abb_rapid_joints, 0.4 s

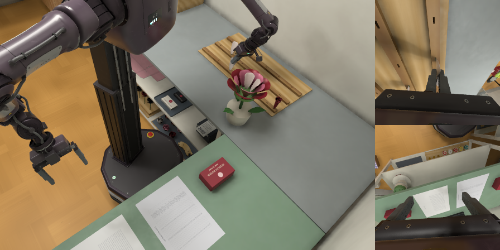R joints -42 102 -81 118 60 -10 104, 69 -450 959, 42 0 -91, 42 89 19, 110. L joints 32 60 -69 48 -74 -2 -137, 252 531 833, -41 -8 -91, -45 -85 28, 4. Torso joints 915. Base. Camera 569 -635 1822, -25 54 -81, 85 52 8
T_ROB_R: MoveAbsJ [-41.6,102.2,-81.5,118.4,59.7,-10.1,104.5], vmax, fine, tool0;
T_ROB_R: g_MoveTo 110.0;
T_ROB_L: MoveAbsJ [32.0,59.7,-69.1,48.4,-73.5,-1.7,-136.8], vmax, fine, tool0;
T_ROB_L: g_MoveTo 4.5;
Set_torso [915.0];
Set_base [0.0,0.0,0.0];

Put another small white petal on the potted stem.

T_ROB_R: MoveAbsJ [-41.7,102.1,-81.5,118.3,59.8,-10.1,104.5], vmax, fine, tool0;
T_ROB_L: MoveAbsJ [31.9,62.7,-68.3,53.4,-74.8,-2.6,-134.3], vmax, fine, tool0;
T_ROB_L: g_MoveTo 0.0;
Set_base [0.1,0.0,0.0];
